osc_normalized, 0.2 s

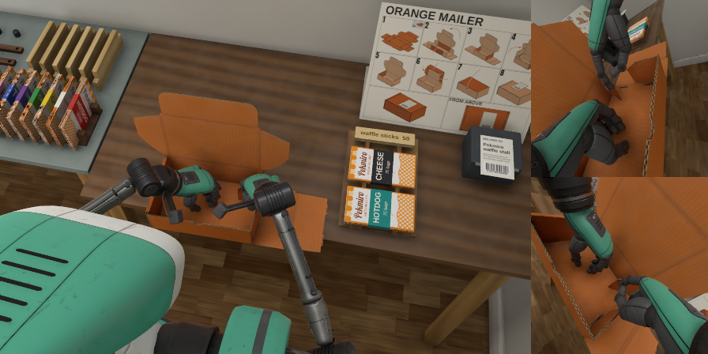R 469 -115 824, -6 -3 -100, 89 44 -7, 0, tips 33 79 94, 29 110 121, 5 40 64, -10 38 59, -22 38 54. L 482 17 778, 1 0 -100, -67 74 -1, 18, tips 14 -30 124, 21 -63 125, 4 -64 125, -12 -64 121, -27 -67 109. Base. Camera -77 -252 1890, 51 11 -85, 20 -98 -1

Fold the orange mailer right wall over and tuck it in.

[-0.063, -0.206, 0.071, 0.078, -0.121, 0.161, 1.00, 0.000, 0.000, 0.000, 0.000, 0.000, 0.000, 0.000, 0.000, 0.000, 0.000, 0.000, 0.000, 0.000, 0.000, 0.000, 0.000, 0.000, 0.000, 0.000, 0.000, 0.000, 0.54, -0.002, 0.007, 0.003, 0.000, 0.000, 0.000, 0.000, 0.000, 0.000, 0.000, 0.000, 0.000, 0.000, 0.000, 0.000, 0.000, 0.000, 0.000]
